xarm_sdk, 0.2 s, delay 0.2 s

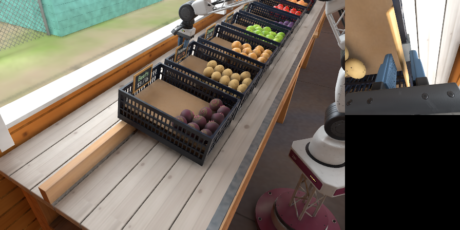R 685 -586 285, 13 -13 -98, 69 -69 19, 26. Camera 1093 799 824, -20 -79 -58, -97 24 0
arm.set_servo_cartesian([684.7, -586.2, 285.1, 169.3, 0.0, 45.0])
arm.set_gripper_position(237)

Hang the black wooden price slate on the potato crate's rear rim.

arm.set_servo_cartesian([667.2, -567.9, 342.4, 169.2, 0.0, 45.0])
arm.set_gripper_position(599)
